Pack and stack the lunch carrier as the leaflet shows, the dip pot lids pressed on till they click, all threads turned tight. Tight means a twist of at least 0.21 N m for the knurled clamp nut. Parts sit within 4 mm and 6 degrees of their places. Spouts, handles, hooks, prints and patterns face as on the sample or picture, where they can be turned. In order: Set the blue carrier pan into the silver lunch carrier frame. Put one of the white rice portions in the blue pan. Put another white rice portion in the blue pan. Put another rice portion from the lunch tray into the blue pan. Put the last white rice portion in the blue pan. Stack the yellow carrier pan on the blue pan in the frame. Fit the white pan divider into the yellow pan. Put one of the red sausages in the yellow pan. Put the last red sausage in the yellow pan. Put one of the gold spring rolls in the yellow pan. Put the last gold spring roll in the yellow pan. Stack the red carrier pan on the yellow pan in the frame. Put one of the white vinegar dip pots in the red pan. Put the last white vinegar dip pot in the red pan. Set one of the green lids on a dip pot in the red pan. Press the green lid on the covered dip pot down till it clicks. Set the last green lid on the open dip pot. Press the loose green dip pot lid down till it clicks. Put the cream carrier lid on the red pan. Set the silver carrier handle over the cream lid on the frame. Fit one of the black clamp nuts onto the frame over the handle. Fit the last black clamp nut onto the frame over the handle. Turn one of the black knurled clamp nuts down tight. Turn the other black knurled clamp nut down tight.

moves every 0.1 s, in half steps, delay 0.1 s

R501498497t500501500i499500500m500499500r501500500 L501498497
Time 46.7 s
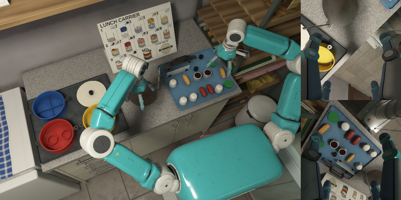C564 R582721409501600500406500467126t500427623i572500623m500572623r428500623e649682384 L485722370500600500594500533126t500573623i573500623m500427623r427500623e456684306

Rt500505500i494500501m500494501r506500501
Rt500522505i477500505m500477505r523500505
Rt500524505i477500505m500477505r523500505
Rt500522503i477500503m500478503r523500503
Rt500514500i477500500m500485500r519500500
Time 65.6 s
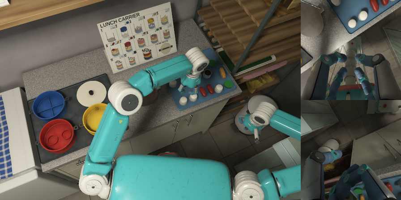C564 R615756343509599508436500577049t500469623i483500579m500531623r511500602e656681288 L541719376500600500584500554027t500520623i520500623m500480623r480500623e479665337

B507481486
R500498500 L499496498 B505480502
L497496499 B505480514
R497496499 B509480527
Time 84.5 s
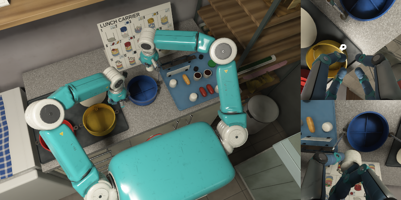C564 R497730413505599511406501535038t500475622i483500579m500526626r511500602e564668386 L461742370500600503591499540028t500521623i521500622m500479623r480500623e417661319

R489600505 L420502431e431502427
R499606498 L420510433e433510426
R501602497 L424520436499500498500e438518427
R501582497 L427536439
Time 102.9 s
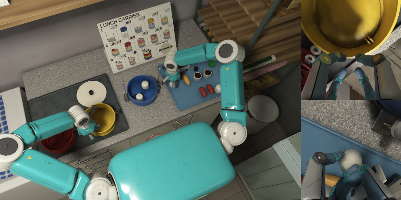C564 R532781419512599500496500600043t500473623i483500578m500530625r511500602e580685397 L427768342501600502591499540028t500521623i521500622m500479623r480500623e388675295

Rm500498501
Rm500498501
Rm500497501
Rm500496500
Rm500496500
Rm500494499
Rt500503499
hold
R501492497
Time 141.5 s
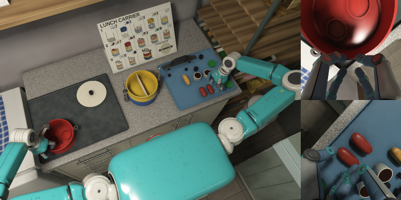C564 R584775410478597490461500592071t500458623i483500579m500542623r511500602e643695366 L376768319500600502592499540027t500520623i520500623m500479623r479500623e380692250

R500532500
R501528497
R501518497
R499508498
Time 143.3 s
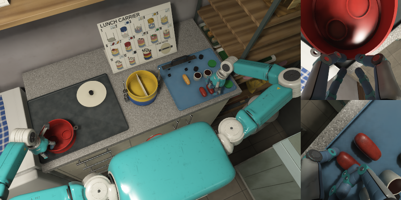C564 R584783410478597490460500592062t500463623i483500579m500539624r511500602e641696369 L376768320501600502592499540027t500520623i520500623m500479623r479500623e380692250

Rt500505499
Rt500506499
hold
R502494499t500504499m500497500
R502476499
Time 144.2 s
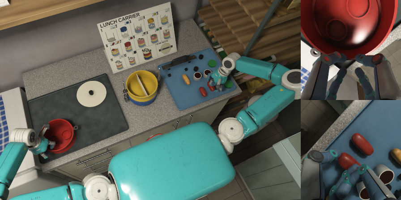C564 R584773410478597491461500592060t500467623i483500579m500540625r511500602e643694366 L376768320500600502592499540027t500520623i520500623m500479623r479500623e380692250

R476396497
R465402496
R455406495
R441414493
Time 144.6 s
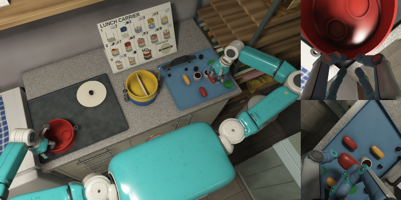C564 R579751409478597491460500592060t500467623i483500579m500540625r511500602e643691364 L376768319500600502592499540027t500520623i520500623m500479623r479500623e380692250

R429424493e464474534
R418436492e454468540
R409448491e447468544
R405462490501498502500e441472546
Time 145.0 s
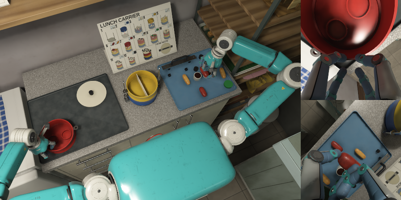C564 R564734408478597491460500592060t500467623i483500579m500540625r511500602e635685371 L376768320500600502592499540027t500520623i520500623m500479623r479500623e380692250

R403472490e435474545
R398480490e426478546
R396486488e421480543
R398492488e418482538
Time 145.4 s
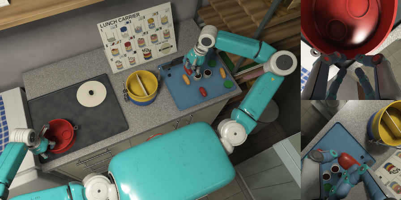C564 R542728406478597490459500591060t500467622i483500579m500540625r511500602e621679381 L376768320500600502592499540027t500520623i520500623m500479623r479500623e380692250

R398498490e415484535
R398500490500498500500e411488530
R398502490e408492527
R398508490e408496520
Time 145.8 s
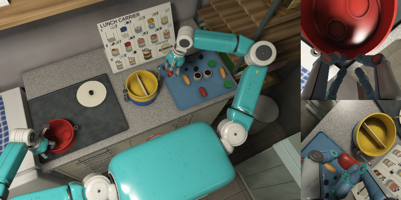C564 R519728403478597490459500591060t500467622i483500579m500540625r511500602e601676389 L376768320500600502592499540027t500520623i520500623m500479623r479500623e380692250

R400512489
R402520488
R402530488
R409544491501498502500
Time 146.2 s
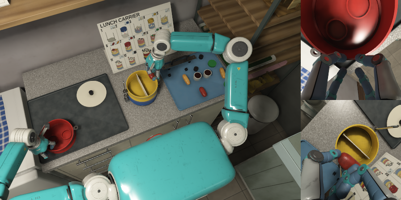C564 R497731401479597490459501591060t500467622i483500579m500540625r511500602e580676393 L376768320500600502592499540027t500520623i520500623m500479623r479500623e380692250

R420556491e421528503
R441572493e438530502
R461580495
R482568497
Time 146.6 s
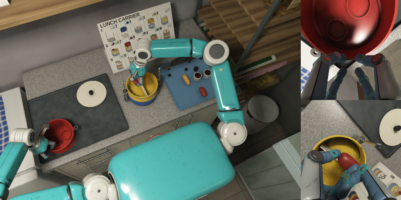C564 R479744399478597489458501591060t500467622i483500579m500540625r511500602e563682394 L376768320500600502592499540027t500520623i520500623m500479623r479500623e380692250

R495544497
R501522497
R501510497
hold
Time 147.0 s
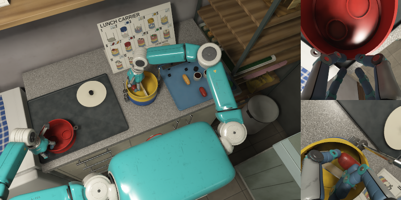C564 R477756399478597489458500591060t500467622i483500579m500540625r511500602e560688395 L376768320501600502592499540027t500520623i520500623m500479623r479500623e380692250

hold
hold
hold
R503516497
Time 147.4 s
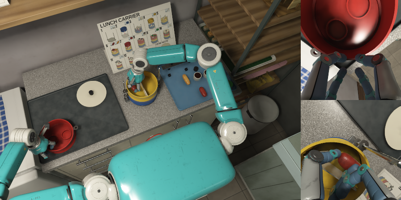C564 R477756399478597490458500591060t500467622i483500579m500540625r511500602e560689395 L376768320501600502592499540027t500520623i520500623m500479623r479500623e380692250

R505536496
R505544496
R501540497
R501532497502498499500
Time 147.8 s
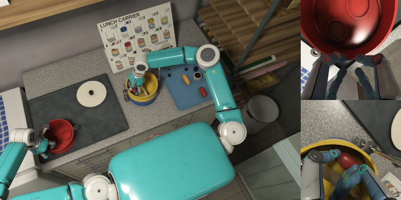C564 R478764399478597490458500591060t500467622i483500579m500540625r511500602e560692396 L376768320501600502592499540027t500520623i520500623m500479623r479500623e380692250

R501522497
R502510499500500500500e496500499
hold
hold
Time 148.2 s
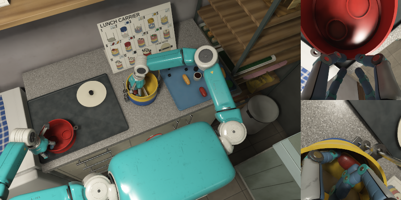C564 R478769399478597490458500591060t500467622i483500579m500540625r511500602e559694397 L376768320501600502592499540027t500520623i520500623m500479623r479500623e380692250

hold
hold
Rt500493500m500503500
Rm500505500
Rt500492500
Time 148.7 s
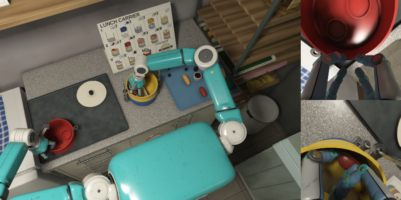C564 R478769398478597490458500591064t500464623i483500579m500541625r511500602e559694397 L376768320501600502592499540027t500520623i520500623m500479623r479500623e380692250

Rm500502499
Rt500498500m500500499
hold
Rm500499499
hold
Rt500501501
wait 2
R499474498
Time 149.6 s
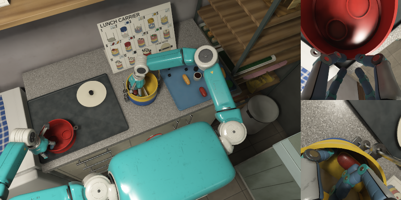C564 R478769399478597490458500591071t500459623i483500579m500543623r511500602e559694397 L376768320501600502592499540027t500520623i520500623m500479623r479500623e380692250

R501448497
R508422498
R518406498501500497500
R534402500503500495500e529446487
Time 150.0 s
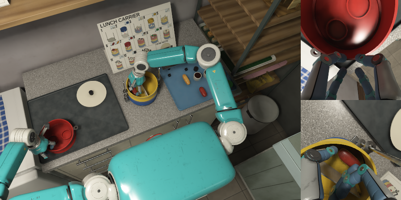C564 R478759398478597490458500591070t500459623i483500579m500543623r511500602e561689396 L376768320501600502592499540027t500520623i520500623m500479623r479500623e380692250

R549408502502500493500e539444484
R566420503503502491500
R578434503505502488500
R589448504504500486500
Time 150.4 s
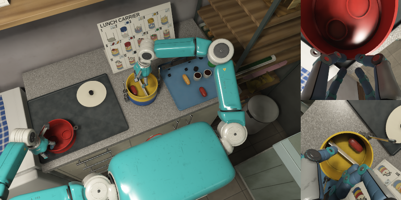C564 R489740399483598492458500591070t500459623i483500579m500543623r511500602e570678393 L376768319501600502592499540027t500520623i520500623m500479623r479500623e380692250

R594462504504500486500
R598472505506502486500e571476484
R602482504506502486500e569478481
R602488504505502484500
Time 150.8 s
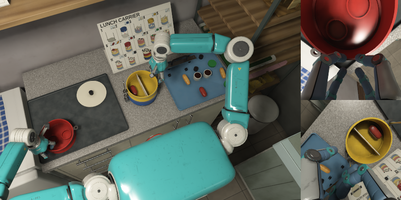C564 R509731401493600497459500591070t500459623i483500579m500543623r511500602e585672390 L376768320501600502592499540027t500520623i520500623m500479623r479500623e380692250

R602494504505502484500
R602500506506500486500
R602506506508500485500
R600514505505502484500
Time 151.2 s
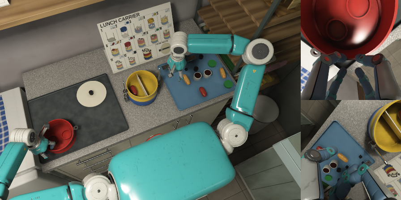C564 R532730403504600501460500591070t500459623i483500579m500543623r511500602e601671386 L376768320501600502592499540027t500520623i520500623m500479623r479500623e380692250

R597522503505502484500e564510476
R594534504506500486500
R589544504507500487500
R583558504505502488500
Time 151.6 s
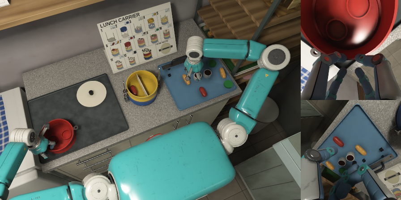C564 R553735404515599506460500592070t500459623i483500579m500543623r511500602e615674381 L376768320501600502592499540027t500520623i520500623m500479623r479500623e380692250

R570570503505502488500
R553580502503500491500
R540588500503500495500e512528505
R527594500501500497500e500524513
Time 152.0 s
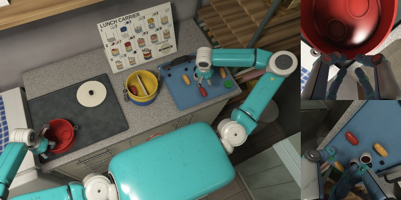C564 R569751405523597510461500592070t500459623i483500579m500543623r511500602e624681379 L376768320501600502592499540027t500520623i520500623m500479623r479500623e380692250

R515590500501500497500e490526522
R506570500
R502544499
R501522497
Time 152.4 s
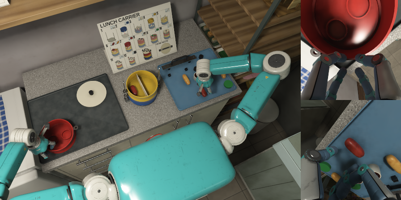C564 R573770406525596510461500592070t500459623i483500579m500543623r511500602e623686382 L376768320501600502592499540027t500520623i520500623m500479623r479500623e380692250

R499508498
hold
R500498500
hold
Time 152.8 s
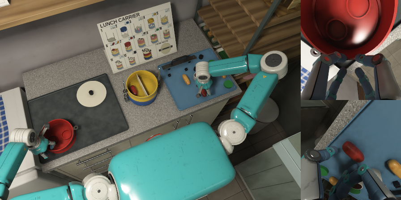C564 R573773405525596510461500592070t500459623i483500579m500543623r511500602e622688384 L376768320501600502592499540027t500520623i520500623m500479623r479500623e380692250

hold
R502510499500502500500
R502522499
R501532497
R501532497
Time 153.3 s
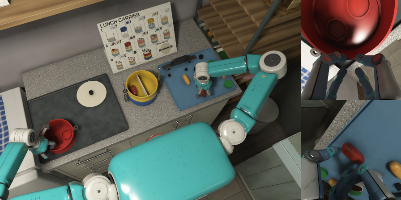C564 R573776406525596510462500592070t500459623i483500579m500543623r511500602e622689384 L376768319501600502592499540027t500520623i520500623m500479623r479500623e380692250

R502526499
R500518500
hold
R499500498
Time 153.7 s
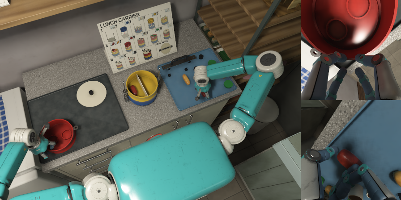C564 R573782405525596510462500592070t500459623i483500579m500543623r511500602e620692387 L376768320501600502592499540027t500520623i520500623m500479623r479500623e380692250

hold
hold
R502498499t500505500m500495500
Rm500497501
Rm500497501
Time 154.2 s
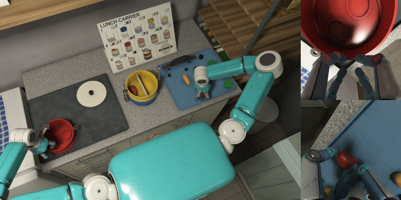C564 R573783405525596510462500592066t500461624i483500579m500541623r511500602e620692387 L376768320501600502592499540027t500520623i520500623m500479623r479500623e380692250

Rm500497501
Rm500496500
Rm500495500
Rt500501499m500494500
hold
Rm500496499
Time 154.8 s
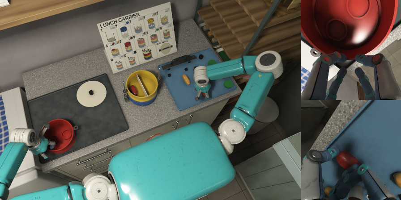C564 R573783405525596510462500592061t500463623i483500579m500537624r511500602e620692387 L376768320501600502592499540027t500520623i520500623m500479623r479500623e380692250

Rt500503499
Rt500505499
Rt500507499
R499494498
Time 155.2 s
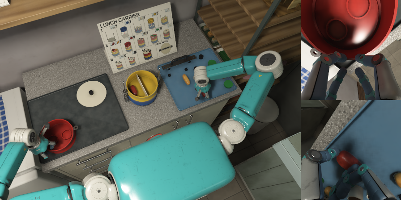C564 R573783405525596510462500592060t500463623i483500579m500537624r511500602e621692387 L376768320501600502592499540027t500520623i520500623m500479623r479500623e380692250

R499472498
R500446500
R497418499
R493398498e514460472
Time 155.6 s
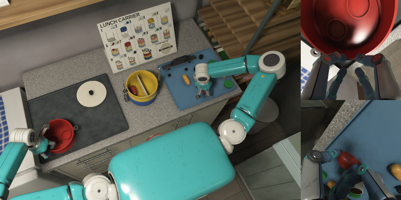C564 R573775406525596510462500592059t500465623i483500579m500538624r511500602e622690385 L376768320501600502592499540027t500520623i520500623m500479623r479500623e380692250

R485392498e505458475
R474394498e495460483
R463398497
R451402498
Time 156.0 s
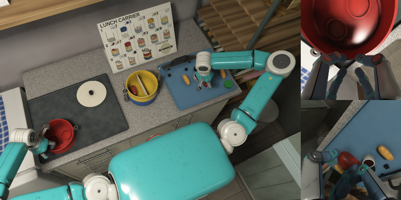C564 R569752405525596510462500592059t500466623i483500579m500538624r511500602e624681379 L376768320500600502592499540027t500520623i520500623m500479623r479500623e380692250

R439412498
R425422496500498500500
R413438496
R405452496e410464520
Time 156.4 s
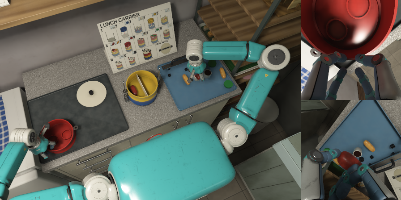C564 R554734404525596510461500592059t500466623i483500579m500538624r511500602e614673381 L376768320500600502592499540027t500520623i520500623m500479623r479500623e380692250

R398466496e403470518
R394478497e400482516
R394488497500498500500e398492515
R394496495e397498511
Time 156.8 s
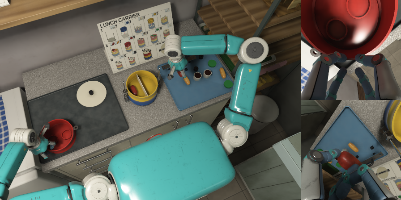C564 R531728404525596510461500592059t500466623i483500579m500538624r511500602e593667385 L376768319500600502592499540027t500520623i520500623m500479623r479500623e380692250

R394504495503498501500e397506507
R394508495e398512500
R396516495501498502500e398518496
R398526496
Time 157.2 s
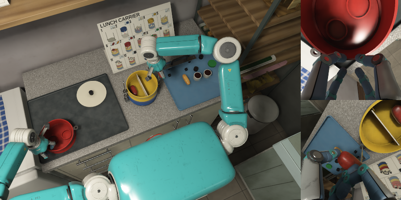C564 R508730403525596511459500591059t500466623i483500579m500538624r511500602e570668387 L376768320500600502592499540027t500520623i520500623m500479623r479500623e380692250

R405542496500498500500
R415558497
R434574497
R455584497503498501500
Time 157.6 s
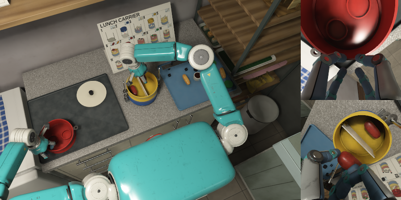C564 R488741402525596510459501591059t500466623i483500579m500538624r511500602e548677386 L376768320500600502592499540027t500520623i520500623m500479623r479500623e380692250

R479570498e473536502
R494550500e488520502
R499528498
R501512497
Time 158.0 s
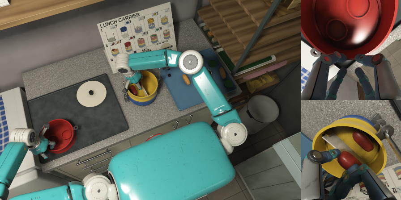C564 R483755402525596511458500591059t500466623i483500579m500538624r511500602e541685386 L376768320501600502592499540027t500520623i520500623m500479623r479500623e380692250

hold
hold
hold
R504516499
R504538499
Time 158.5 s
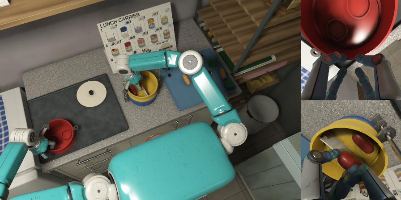C564 R483756402524596512458500591059t500466623i483500579m500538624r511500602e541686386 L376768320501600502592499540027t500520623i520500623m500479623r479500623e380692250

R504546499
R501540497
R501532497
R500522500
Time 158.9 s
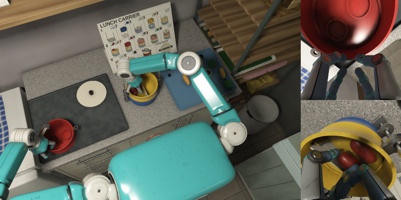C564 R484765402524596511458500591059t500466623i483500579m500538624r511500602e540691388 L376768320501600502592499540027t500520623i520500623m500479623r479500623e380692250

R500510500
hold
hold
Rt500492500m500506500
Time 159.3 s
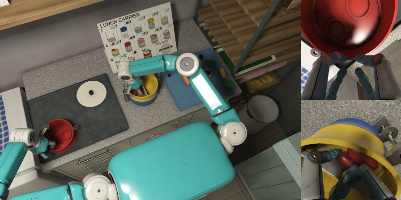C564 R484769402524596511458500591059t500466623i483500579m500538624r511500602e539693388 L376768320501600502592499540027t500520623i520500623m500479623r479500623e380692250

Rt500490501
Rt500490501m500506500
Rt500491500m500505500
Rt500496500
